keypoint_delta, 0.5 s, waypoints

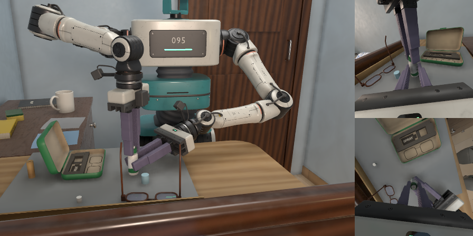R -119 315 746, 0 100 0, 37 0 93, 22. L -117 357 746, -76 26 -59, -61 0 79, 26. Base. Camera 401, 0 29 96, 100 0 0

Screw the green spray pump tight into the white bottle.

R500500500488500514512500486 L500500500502500496497500503 B500500500
